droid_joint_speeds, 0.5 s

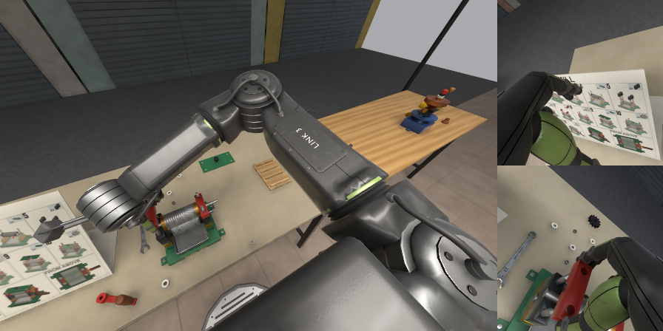R joints 102 -2 -104 105 -117 84 -69, 410 104 994, -1 0 -100, 100 0 -1, 78, tips 16 1 125, 24 96 127, 6 94 125, -10 43 56, -22 42 51. L joints 113 71 -87 126 -107 104 -99, 413 337 1152, 0 0 -100, -83 -56 -1, 96, tips 15 10 123, 24 -103 125, 6 -104 125, -10 -40 66, -21 -40 59. Torso joints 453. Base. Head -28 47. Camera 94 -35 1422, 60 -32 -73, -47 -88 0

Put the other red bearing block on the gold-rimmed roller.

[-0.18, -0.01, 0.07, -0.04, -0.14, 0.12, -0.04, 0.34, 0.000, 0.000, 0.000, 0.000, 0.000, 0.000, 0.000, 0.000, 0.000, 0.000, 0.000, 0.000, 0.000, 0.000, 0.000, 0.00, 0.00, 0.00, 0.00, 0.00, 0.00, 0.00, 0.00, 0.000, 0.000, 0.000, 0.000, 0.000, 0.000, 0.000, 0.000, 0.000, 0.000, 0.000, 0.000, 0.000, 0.000, 0.000, -0.002, 0.000, 0.000, 0.000, 0.00, 0.00]
